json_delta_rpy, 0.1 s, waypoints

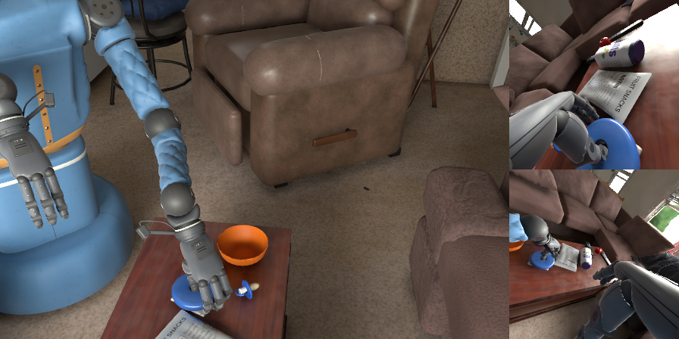R 594 -51 265, 0 0 -100, 100 0 0, 96, tips 17 -13 122, 29 106 123, 6 107 125, -18 107 121. L 797 162 28, 0 0 -100, -100 0 0, 48, tips 16 -15 124, 26 -78 125, 6 -81 125, -15 -75 121. Camera 1424 -167 843, -66 49 -57, 59 80 1

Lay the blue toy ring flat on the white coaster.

{"right": {"position": {"x": 0.7, "y": 0.9, "z": 0.0}, "rotation": {"roll": -0.2, "pitch": -0.1, "yaw": 0.0}}, "left": {"position": {"x": 1.2, "y": 0.1, "z": 16.1}, "rotation": {"roll": -0.1, "pitch": 0.0, "yaw": 0.0}, "grip": 0.55, "thumb": {"thumb_x": 0.0, "thumb_y": 3.6, "thumb_z": 0.0}, "index": {"index_x": 0.6, "index_y": -2.9, "index_z": 0.0}, "middle": {"middle_x": 0.0, "middle_y": -1.1, "middle_z": -0.1}, "ring": {"ring_x": -0.5, "ring_y": -6.6, "ring_z": -0.1}}}
